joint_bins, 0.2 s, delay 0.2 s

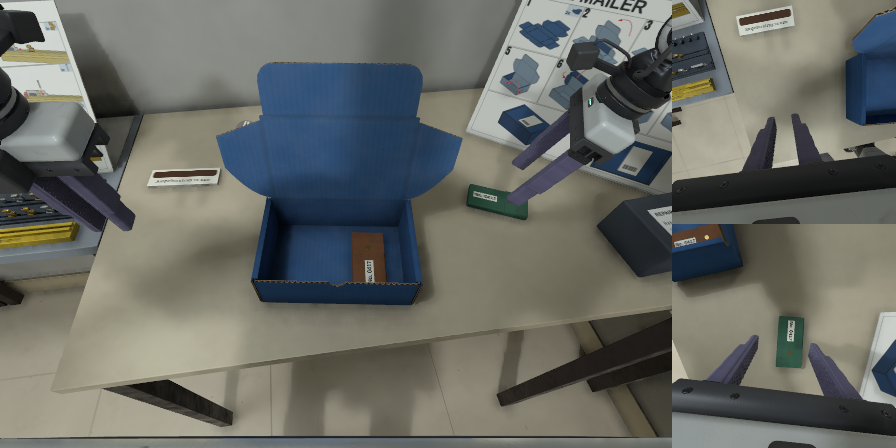R joints 86 59 -90 83 -78 74 -44, 537 -315 886, 11 29 -95, 92 -39 -2, 83. L joints 87 68 -74 125 -90 97 58, 394 285 963, 13 0 -99, 3 -100 0, 26. Torso joints 337. Base. Head 0 54. Camera 143 0 1296, 59 0 -81, 0 -100 0

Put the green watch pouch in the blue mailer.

128 127 128 127 128 128 127 164 128 128 128 127 128 128 127 52 128 128 128 128 128 128
